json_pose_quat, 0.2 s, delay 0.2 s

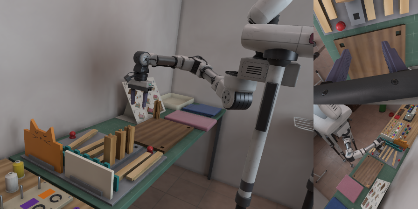R 681 98 1006, 0 0 -100, 100 0 0, 57. Base. Camera 96 1020 1318, 45 -85 -27, -87 -49 10
{"arm": {"position": [0.681, 0.098, 1.006], "rotation": [0.000, 0.706, 0.708, 0.000], "gripper": 0.057}, "base": [0.000, 0.000, 0.000]}

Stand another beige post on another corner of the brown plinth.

{"arm": {"position": [0.655, 0.190, 0.974], "rotation": [-0.001, 0.706, 0.708, 0.001]}}
